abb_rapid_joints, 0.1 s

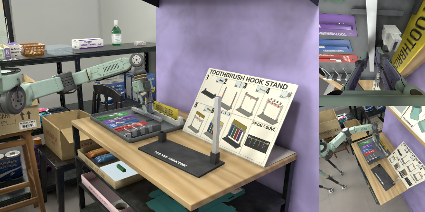R joints -49 86 72 74 83 95 -127, 837 62 883, 6 -34 -94, 98 19 0, 20. Torso joints 617. Base. Camera 221 -1261 1350, 44 85 -29, 89 -46 0
MoveAbsJ [-48.7,85.7,71.9,73.7,82.8,94.6,-127.1], vmax, fine, tool0;
g_MoveTo 19.6;
Set_torso [617.4];
Set_base [0.0,0.0,0.0];

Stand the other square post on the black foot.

MoveAbsJ [-48.7,85.0,72.4,74.1,83.4,93.8,-127.3], vmax, fine, tool0;
